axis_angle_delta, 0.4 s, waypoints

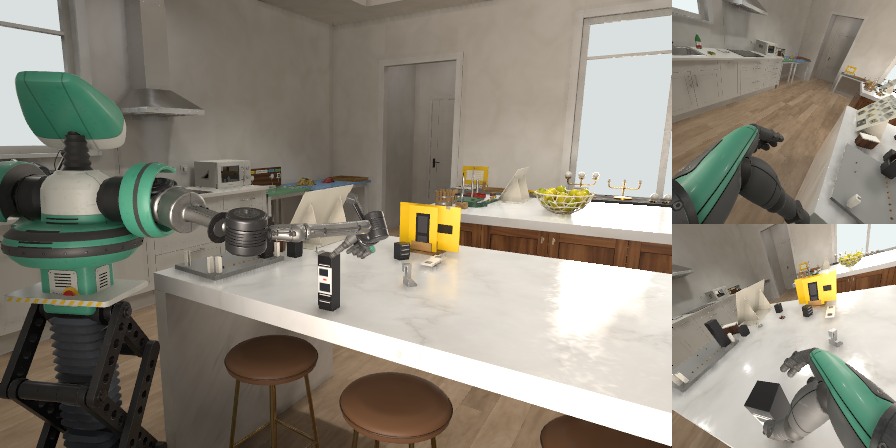R 226 -664 185, 29 73 -62, 93 -38 0, 72, tips 15 3 124, 24 90 125, 6 90 126, -10 40 66, -21 39 60. L 465 269 286, 32 -69 -65, -91 -41 0, 96, tips 15 12 123, 21 -106 124, 4 -106 125, -13 -107 122, -28 -104 102. Base. Camera -1087 -840 519, 97 14 -19, 14 -99 0

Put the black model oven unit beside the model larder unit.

right position: 1.5 3.5 -7.3; rotation: 0.10 -0.72 -0.69 0.2; gripper: 7.2; thumb: 0.0 0.0 0.0; index: 0.0 0.0 0.0; middle: 0.0 0.0 0.0; ring: 0.0 0.0 0.0; little: 0.0 0.0 0.0
left position: 0.0 0.0 0.0
base: 0.0 0.0 0.0
